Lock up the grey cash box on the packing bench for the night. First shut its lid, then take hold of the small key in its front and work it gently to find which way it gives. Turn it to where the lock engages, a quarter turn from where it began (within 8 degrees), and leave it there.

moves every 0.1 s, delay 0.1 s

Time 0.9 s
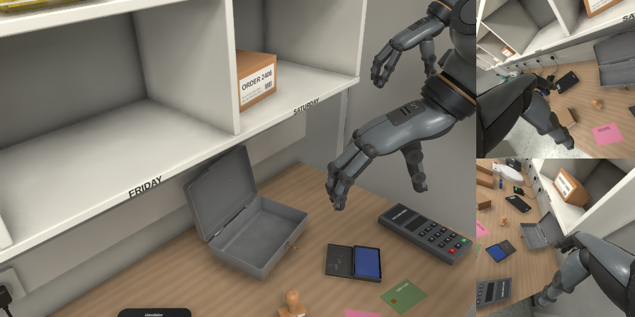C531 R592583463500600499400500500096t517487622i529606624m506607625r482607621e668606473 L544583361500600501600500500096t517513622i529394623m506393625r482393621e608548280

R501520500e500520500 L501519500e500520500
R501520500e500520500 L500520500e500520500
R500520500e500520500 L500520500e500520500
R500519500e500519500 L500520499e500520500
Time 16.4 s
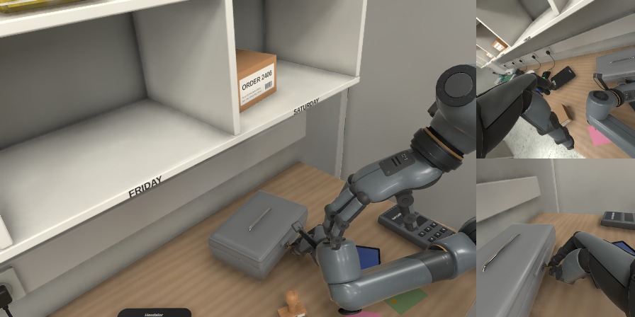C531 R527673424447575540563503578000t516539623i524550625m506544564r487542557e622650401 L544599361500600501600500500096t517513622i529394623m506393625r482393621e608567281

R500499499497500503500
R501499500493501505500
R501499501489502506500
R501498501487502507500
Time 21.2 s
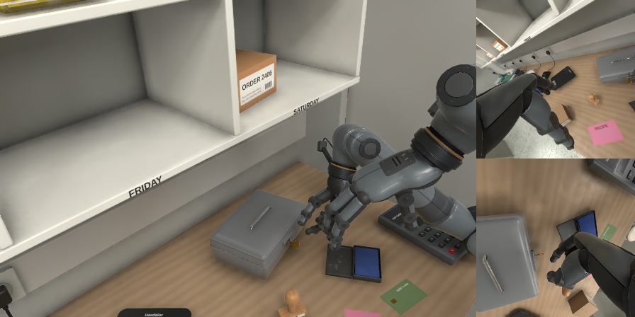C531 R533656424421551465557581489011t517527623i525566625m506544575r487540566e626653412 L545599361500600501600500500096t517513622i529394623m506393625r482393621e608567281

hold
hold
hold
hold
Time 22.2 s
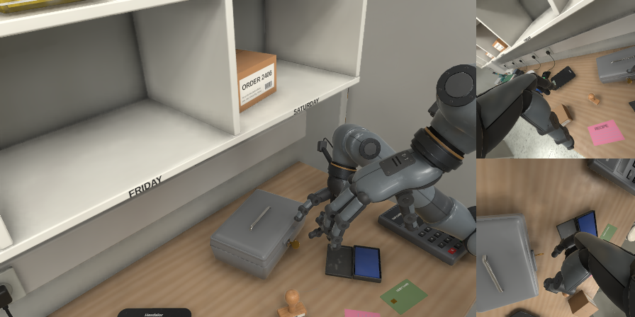C531 R533656424421551465557581489030t516514623i526578625m506544575r487540566e626653412 L545599361500600501600500500096t517513622i529394623m506393625r482393621e608567281

hold
hold
hold
hold
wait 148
done
